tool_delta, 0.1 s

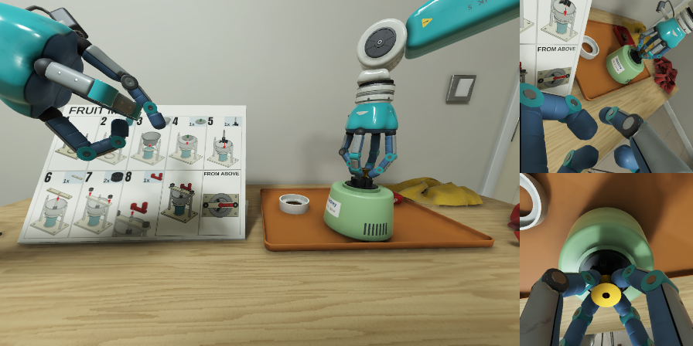R 209 79 342, 0 100 0, 60 0 -80, 18, tips 0 -16 122, 16 0 122, 0 16 122, -16 0 122. L -127 -10 215, 73 47 50, 40 -88 26, 6, tips 0 0 123, 19 0 91, 0 -19 91, -19 0 91. Base. Camera 207, 0 24 97, 100 0 0

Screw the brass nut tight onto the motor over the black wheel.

R500499500500500553485t500514492i480500488m500480488r520500488 L500500500500500500499t500500500i500500500m500500501r500500500 B500500500
